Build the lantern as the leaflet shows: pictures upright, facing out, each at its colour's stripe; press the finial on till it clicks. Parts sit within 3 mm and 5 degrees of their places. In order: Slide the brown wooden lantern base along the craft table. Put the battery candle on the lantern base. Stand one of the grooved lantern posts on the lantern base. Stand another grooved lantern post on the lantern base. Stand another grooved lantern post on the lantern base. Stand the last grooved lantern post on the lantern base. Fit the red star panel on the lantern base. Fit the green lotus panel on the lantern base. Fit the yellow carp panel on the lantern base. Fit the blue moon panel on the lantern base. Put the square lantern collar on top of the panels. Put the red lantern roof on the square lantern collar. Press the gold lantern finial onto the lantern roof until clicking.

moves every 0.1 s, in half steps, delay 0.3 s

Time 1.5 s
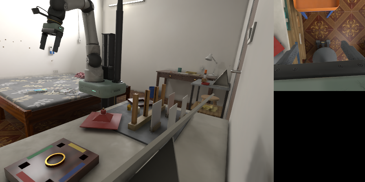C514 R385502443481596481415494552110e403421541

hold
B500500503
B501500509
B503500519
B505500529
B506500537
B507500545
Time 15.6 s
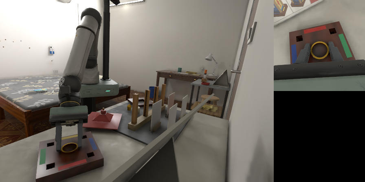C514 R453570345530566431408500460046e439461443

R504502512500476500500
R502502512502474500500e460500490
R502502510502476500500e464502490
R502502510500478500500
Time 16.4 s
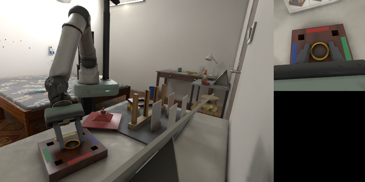C514 R454570349550566444425500434047e427461439

R500506516502478500500
R500508516502478502500
R500508514502478502500
R500510514502478502500
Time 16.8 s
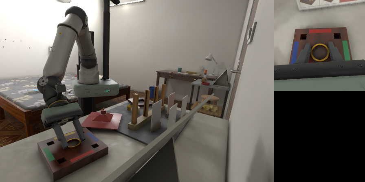C514 R455569351559565452437500422044e424463438

R498510516502478502500
R498510518502476502490
R498512516502478504490
R498512516504478504463
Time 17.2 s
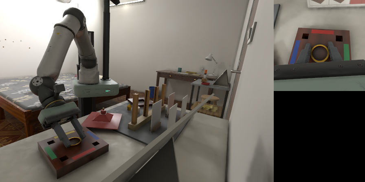C514 R456569353566564462450500413040e423465437

R496514516504478502500
R490516510504480502500
R496514508502488504500
hold
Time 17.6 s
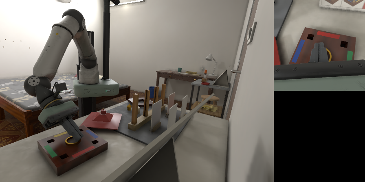C514 R456569356572564473466500406000e421467435

hold
R500500500500500500500
hold
hold
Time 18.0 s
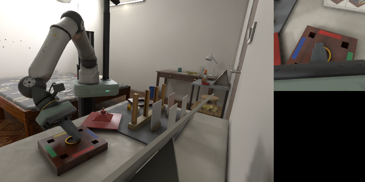C514 R456569356573564477470499405000e421468434

hold
hold
R500478500
R504456504
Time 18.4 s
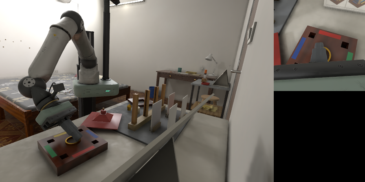C514 R456569356573564477470499405000e421468434

R516450522500496500500
R527460544500492500500
R543474569500488500500
R553488585502484500540
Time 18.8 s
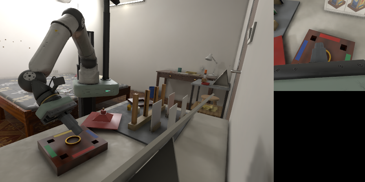C514 R458561358573564478471499404000e422463438

R557494591502482502540
R555494591500482502540
R557494593500482500532
R557496591502484500500
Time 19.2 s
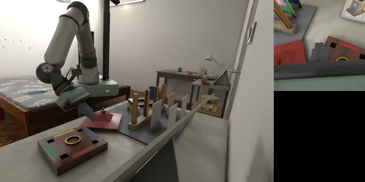C514 R468558375575565486482500402030e426453445

R557494591502484500500
R555494593500482502500
R555494591500482502500
R557494593502482500500
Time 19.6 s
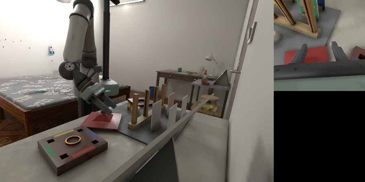C514 R481556396576565495494500400062e430446453

R555494591502484500500
R555494591500484500500
R553494589500484502500
R551494583502484502500
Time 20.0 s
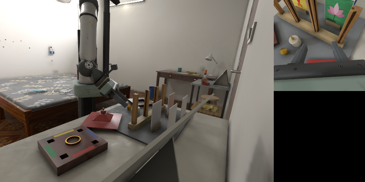C514 R493555416576565505507500400062e434441461

R539496566502486500500
R525498544500492500500
R514498524500496500500
hold
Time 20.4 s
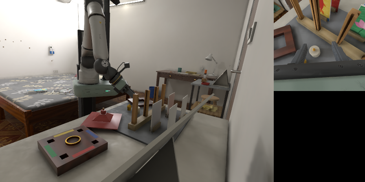C514 R504554433574566514518500402062e438438467

hold
hold
R498516498
R498534498
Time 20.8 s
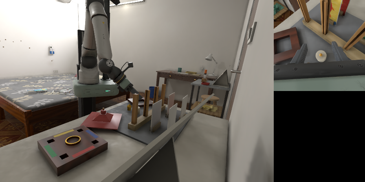C514 R506553437574566515520500402062e438438468

R500544498
R500548500
R498550500
R498548500
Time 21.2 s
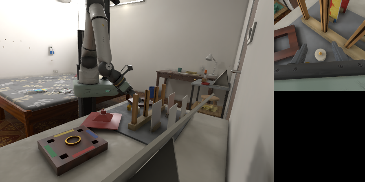C514 R506560436574566515520501402062e440441463

R498542500
R500532500
R500518500
hold
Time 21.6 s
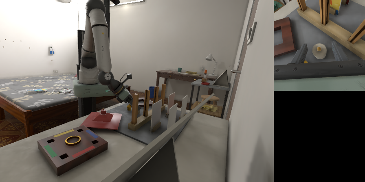C514 R506570436574566516520500402062e442448456

hold
R500500500500500500460
R500500500500500500460
R500500500500500500460
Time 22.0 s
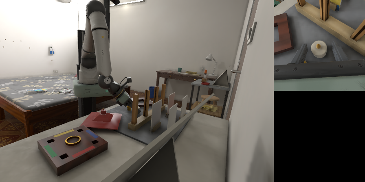C514 R506572436574566515520500402062e443450455

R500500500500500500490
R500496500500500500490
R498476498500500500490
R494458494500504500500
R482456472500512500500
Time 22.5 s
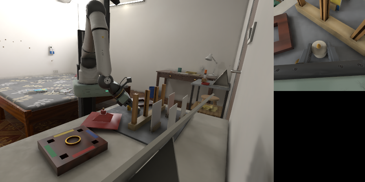C514 R506572436574566515520500402036e443449455

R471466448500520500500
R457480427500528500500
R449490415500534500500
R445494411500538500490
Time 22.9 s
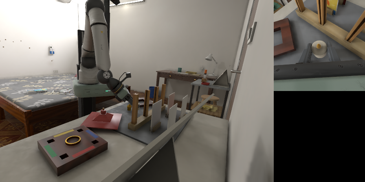C514 R503564432574566511514500401037e439444460

R445492411500538500490
R445492411500536500490
R443492409498538500500
R443494411498538500500
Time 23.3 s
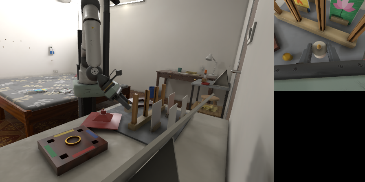C514 R491562414575566491488501401036e433443458

R443494411500536500500
R443494411500536500500
R441492413500538500500
R441492413500538502500
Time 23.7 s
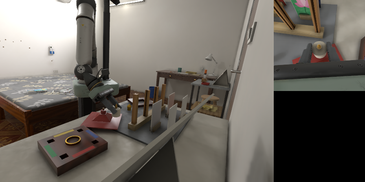C514 R479560394569566471461501408036e429444456

R441492413498538502500
R441492413498538500500
R443494415500536500500
R449502427500530500500
